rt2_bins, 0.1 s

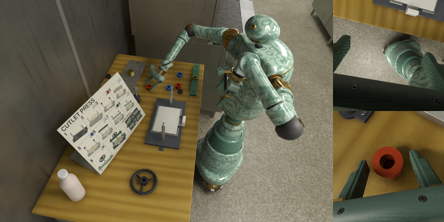R 552 -330 964, 68 23 -69, 32 -95 0, 63. L 337 208 1338, 31 -14 -94, -43 -90 0, 110. Base. Camera 794 820 2051, -21 -62 -76, -96 28 3

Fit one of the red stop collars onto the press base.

0 127 128 128 128 129 128 202 128 128 128 128 128 128 0 128 128 128
